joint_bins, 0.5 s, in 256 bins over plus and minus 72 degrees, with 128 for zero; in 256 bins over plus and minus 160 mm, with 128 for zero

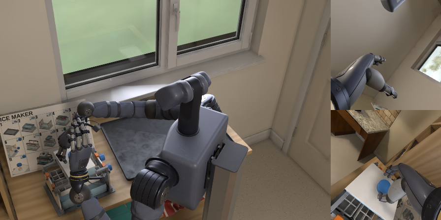R joints 57 16 -55 84 -114 72 162, 564 31 237, -1 1 -100, 34 94 0, 60, tips 15 9 124, 24 84 125, 6 84 125, -10 40 66, -21 39 60. L joints 0 15 9 139 -26 30 51, 388 179 588, 75 -48 47, 55 5 -83, 96, tips 15 12 123, 21 -106 124, 4 -106 125, -13 -107 122, -28 -104 102. Torso joints 813. Base. Camera -328 958 1532, 34 -69 -64, -89 -46 3

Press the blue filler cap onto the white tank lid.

123 138 134 137 126 129 132 157 128 128 128 128 128 128 128 128 128 128 128 128 128 128 128 126 128 130 129 128 128 128 255 128 128 128 128 128 128 128 128 128 128 128 128 128 128 128 128 128 128 136
